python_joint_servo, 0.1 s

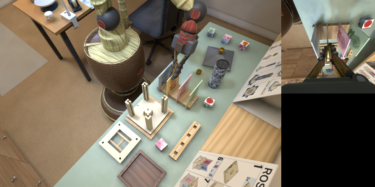R joints -2 -8 37 96 -30 60 115, 503 -107 143, -1 -44 -90, 99 -10 4, 3. Torso joints 73. Camera 723 -582 848, -35 38 -86, 82 57 -9
arm.servo_j([-0.030, -0.144, 0.651, 1.683, -0.532, 1.044, 2.005])
arm.gripper.move(0.003)
torso.move(0.073)

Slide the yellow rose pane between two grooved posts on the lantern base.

arm.servo_j([-0.031, -0.148, 0.644, 1.681, -0.527, 1.057, 1.998])
arm.gripper.move(0.000)
